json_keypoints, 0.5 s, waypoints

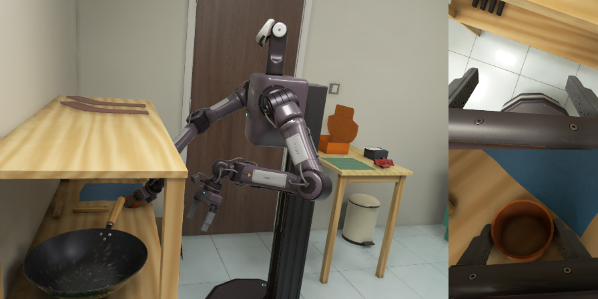R 594 -52 768, 63 -40 -67, -54 -84 0, 72. L 333 239 827, 35 20 -91, 39 -92 -5, 110. Base. Camera 423 1429 1409, -13 -96 -25, -99 11 9
{"right": {"points": [519.0, -4.7, 848.8, 618.8, -13.4, 768.3, 569.4, -91.0, 768.0]}, "left": {"points": [290.8, 215.8, 936.8, 358.7, 179.7, 824.1, 307.7, 299.1, 830.0]}, "base": [0.0, 0.0, 0.000]}

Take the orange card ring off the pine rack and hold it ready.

{"right": {"points": [518.8, -4.4, 848.9, 617.0, -15.8, 768.3, 570.8, -88.4, 768.2]}, "left": {"points": [290.8, 215.9, 936.7, 358.7, 179.8, 824.0, 307.7, 299.2, 829.9]}}
